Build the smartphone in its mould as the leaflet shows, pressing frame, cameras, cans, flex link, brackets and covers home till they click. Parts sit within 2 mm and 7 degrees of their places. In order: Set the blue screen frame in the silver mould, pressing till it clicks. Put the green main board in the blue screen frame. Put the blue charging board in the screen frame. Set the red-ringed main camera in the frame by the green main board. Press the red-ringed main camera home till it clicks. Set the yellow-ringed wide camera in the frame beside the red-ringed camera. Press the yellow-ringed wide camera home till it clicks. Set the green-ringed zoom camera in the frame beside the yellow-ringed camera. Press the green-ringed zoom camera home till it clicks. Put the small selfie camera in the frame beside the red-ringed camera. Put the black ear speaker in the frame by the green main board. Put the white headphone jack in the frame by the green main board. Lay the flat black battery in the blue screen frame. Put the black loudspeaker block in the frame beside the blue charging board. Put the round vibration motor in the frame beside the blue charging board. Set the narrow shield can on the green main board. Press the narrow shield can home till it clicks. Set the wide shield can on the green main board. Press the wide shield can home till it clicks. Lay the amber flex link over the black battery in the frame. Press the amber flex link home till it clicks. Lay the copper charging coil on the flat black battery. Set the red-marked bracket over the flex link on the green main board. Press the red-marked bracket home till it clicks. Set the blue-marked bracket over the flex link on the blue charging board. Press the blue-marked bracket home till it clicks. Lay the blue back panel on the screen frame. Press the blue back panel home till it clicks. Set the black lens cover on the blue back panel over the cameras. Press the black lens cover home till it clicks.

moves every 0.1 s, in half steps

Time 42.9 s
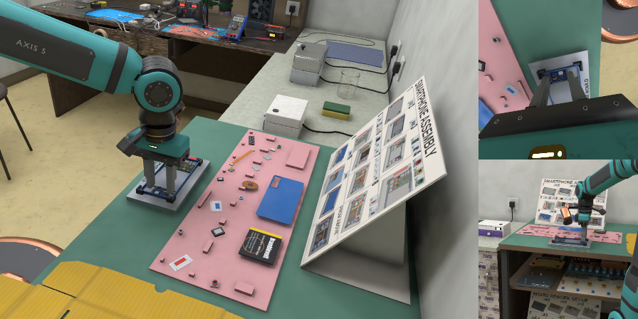C533 R470625403500600499404500529035

R526488451501496498500
R543488423501494498495
R557490394500490500500
R569492374500490500500
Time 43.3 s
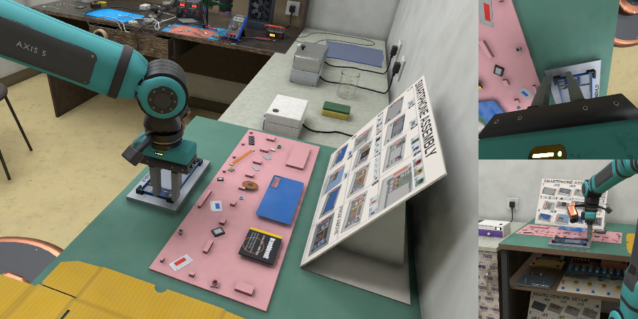C533 R476624393500600500404500527030

R573496363500488500500
R577496358500488500500
R577498355498488499500
R577498355498488499500
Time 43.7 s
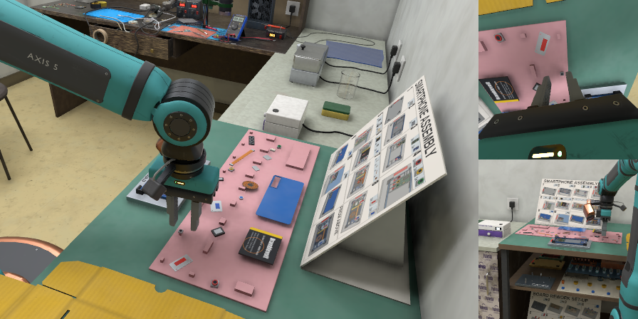C533 R488623372500600501402499520030

R573498360498490499500
R570498370497490500500
R557498394497492500500
R541498422
